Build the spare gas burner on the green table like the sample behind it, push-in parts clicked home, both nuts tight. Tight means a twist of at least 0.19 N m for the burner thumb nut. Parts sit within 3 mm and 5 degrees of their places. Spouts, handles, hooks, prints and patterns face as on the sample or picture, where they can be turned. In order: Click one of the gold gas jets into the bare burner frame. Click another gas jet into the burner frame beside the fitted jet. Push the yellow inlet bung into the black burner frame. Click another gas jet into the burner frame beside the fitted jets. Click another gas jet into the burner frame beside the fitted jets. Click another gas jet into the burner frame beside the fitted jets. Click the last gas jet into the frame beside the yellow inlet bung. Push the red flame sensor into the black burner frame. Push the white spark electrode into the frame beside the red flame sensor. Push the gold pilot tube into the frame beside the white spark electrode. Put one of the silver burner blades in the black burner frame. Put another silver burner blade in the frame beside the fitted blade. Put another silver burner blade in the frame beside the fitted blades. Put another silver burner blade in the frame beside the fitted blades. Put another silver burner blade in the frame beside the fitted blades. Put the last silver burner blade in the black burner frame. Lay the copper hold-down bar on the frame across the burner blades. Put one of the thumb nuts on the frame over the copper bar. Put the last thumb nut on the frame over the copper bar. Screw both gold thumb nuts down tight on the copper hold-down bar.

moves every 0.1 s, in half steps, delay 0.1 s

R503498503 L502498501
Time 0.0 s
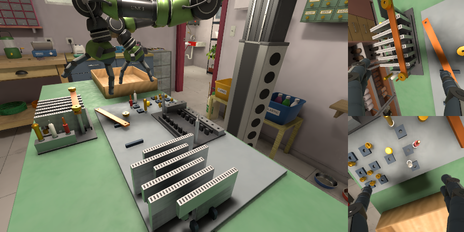C528 R455557443500600500403500477126t500425646i512574647m488574647e504476490 L427545388453588489586548520126t500575645i512426647m488426647e523482411

B500503505
B498512518
B496523536
B494534553
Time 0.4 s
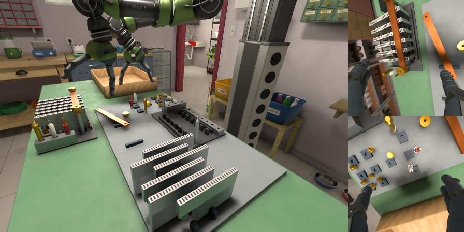C528 R457558438501600500403500474126t500425646i512574647m488574647e505476487 L431545382454588487585548522126t500575645i512426647m488426647e525482408

B493541564
B493544568
B493542566
B494537558
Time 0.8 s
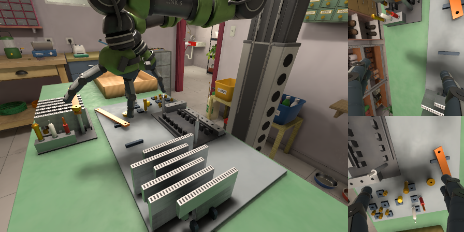C528 R476558397500600501410500457126t500425646i512574647m488574647e512476458 L460546337457588480579548538126t500575645i512426647m488426647e545483383

B495528545
B497517527
hold
hold
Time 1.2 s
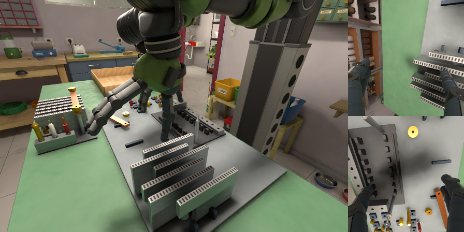C528 R491557375500600501415500447126t500425646i512574647m488574647e521477436 L482545314459588475574548547126t500575645i512426647m488426647e564483367

hold
L500498500
hold
hold
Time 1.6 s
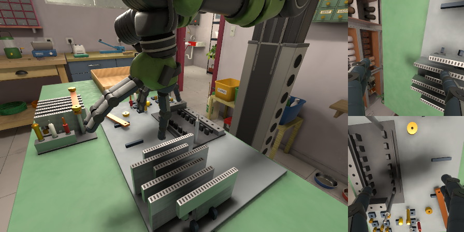C528 R489558377500600500415500447126t500425646i512574647m488574647e521476436 L480545315460588475575548546126t500575645i512426647m488426647e564482367

hold
hold
hold
hold
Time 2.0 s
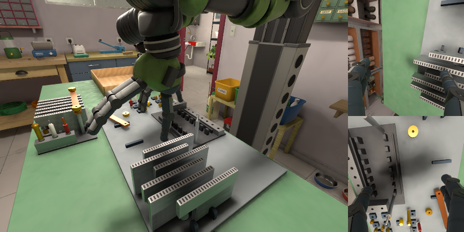C528 R490557376500600500415500447126t500425646i512574647m488574647e521476436 L481545314459588475575548546126t500575645i512426647m488426647e564482367

hold
hold
R484486487489492505500t500502500i500498500m500498500 L512506507496518501500
R465472470476480512500t500511500i500489500m500489500 L524514512490536501500
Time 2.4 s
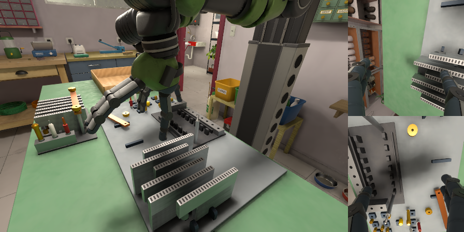C528 R490557376500600500415500447126t500425646i512574647m488574647e521476436 L481545315459588475575548546126t500575645i512426647m488426647e564482367

R436450450460464521500t500512500i500488500m500488500 L541524525485562498500
R419436442452448529500t500511499i500489499m500489499 L555530531480578495500
R411428451449436536500t500502500i500499500m500499500 L574532541478590487500
R416428464452428539500t500515502i500489502m500489502 L589532543477594481500
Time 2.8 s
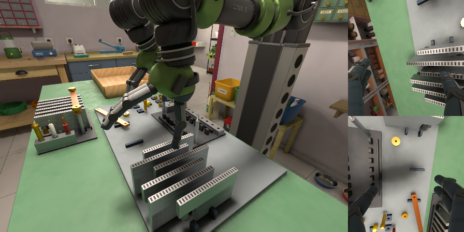C528 R479550367491597477430477432105t500438646i512560647m488560647e521478438 L487549318453587483586549513126t500575645i512426647m488426647e571489371

R430438491461422543500t500504500i500497500m500497500 L605528546479596474500
R445450518472418544500t500515501i500488501m500488501 L619526544480594470500
R466472552485414545500t500495499i500502499m500502499 L631520543482592463500
R484490583497412544500 L643514542483590459500
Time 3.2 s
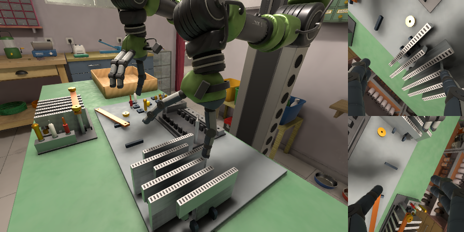C528 R467540365485586451474449418087t500449647i512553648m488553648e523485445 L505555325460592497584535459126t500575645i512426647m488426647e584498379

R503514615510412541500 L650504538486586452500
R519530640520416538500t500497499i500503499m500503499 L651496534485580450500
R534544656529424532500 L632490524488566453500
R544548664534432526500 L606488518492550461500
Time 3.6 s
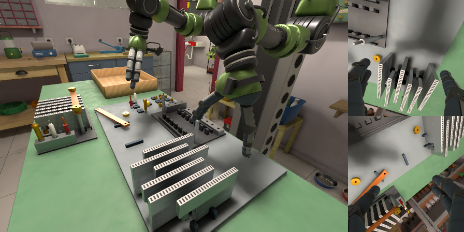C528 R468543387491587451534456417099t500441646i512558647m488558647e535499465 L533555331489599502556508417126t500575645i512426647m488426647e603505391

R550548665538440519500 L565490510495528474500
R554546664541444514500 L532494504
R558542661542450510500 L509498502499504496500
R562538662543454508500
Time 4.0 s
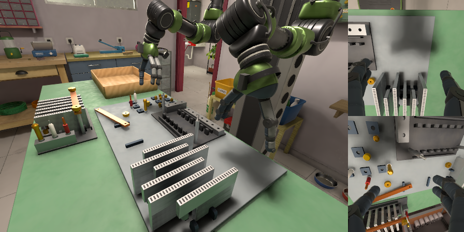C528 R476550412496594467562476425100t500441646i512558647m488558647e545505478 L542554332500600500546500411126t500575645i512426647m488426647e607506393

R566530661542458504500
R567522656542462502500
R559514634535468501500
R547508604529476499500
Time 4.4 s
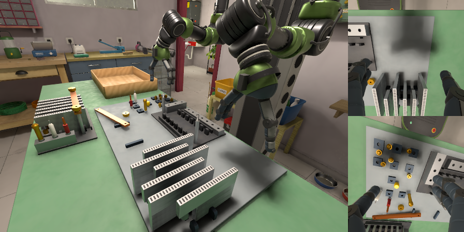C528 R487555439499599490579494439100t500441646i512558647m488558647e559507494 L542554332500600500545500411126t500575645i512426647m488426647e607506393

R528504561518486499500
R514502530
hold
hold
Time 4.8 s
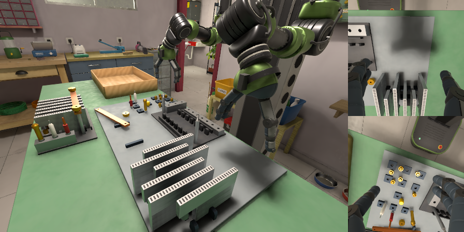C528 R492556449500600500584500446100t500441646i512558647m488558647e567507501 L542554332500600500545500411126t500575645i512426647m488426647e607506393

hold
hold
hold
L502498501
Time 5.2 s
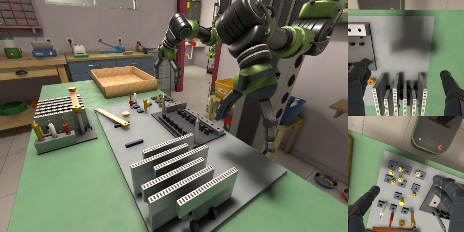C528 R492556449500600500584500446100t500441646i512558647m488558647e567507501 L542554332500600500545500411126t500575645i512426647m488426647e607506393

R502498501 L502498501
L502498501
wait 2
R496508484500498500500t500508500i500491500m500491500 L510488481500496500500t500492500i500509500m500509500
R489520466500496500500t500512500i500488500m500488500 L515476455500490500500t500488500i500512500m500512500
R481538443498494500500t500512500i500488500m500488500 L523466422500484500500t500489500i500511500m500511500
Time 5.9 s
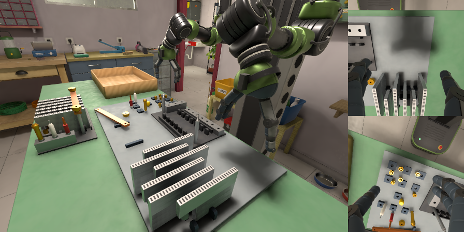C528 R492556449500600500584500446097t500442646i512556647m488556647e567507501 L542554332500600500546500411126t500573646i512428647m488428647e607506393

R475554428498492500500t500511500i500488500m500488500 L528464400500478500500t500489500i500511500m500511500
R471564419498490500500t500512500i500488500m500488500 L533466386500472500500t500489500i500511500m500511500
R473568418500490500500t500512500i500488500m500488500 L534468384500472500500t500489500i500511500m500511500
R478560431500492500500t500512500i500488500m500488500 L531474395498476500500t500489500i500511500m500511500
